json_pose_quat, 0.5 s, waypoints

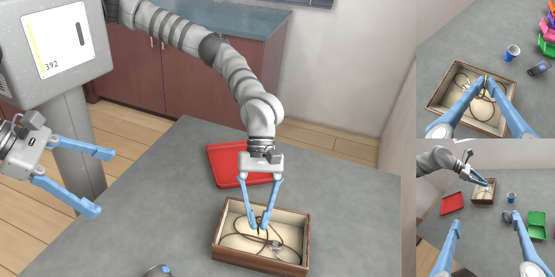R 456 -223 257, 59 50 -64, 57 -82 -12, 124. L 720 -34 110, 31 -53 -79, -87 -50 0, 4. Camera 864 -479 692, -43 67 -60, 84 54 1
{"right": {"position": [0.456, -0.223, 0.257], "rotation": [0.177, -0.871, -0.246, -0.387], "gripper": 0.124}, "left": {"position": [0.720, -0.034, 0.110], "rotation": [0.162, 0.818, -0.474, 0.283], "gripper": 0.004}}

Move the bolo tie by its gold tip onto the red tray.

{"right": {"position": [0.457, -0.223, 0.257]}, "left": {"position": [0.728, -0.029, 0.295], "rotation": [0.163, 0.827, -0.440, 0.311]}}
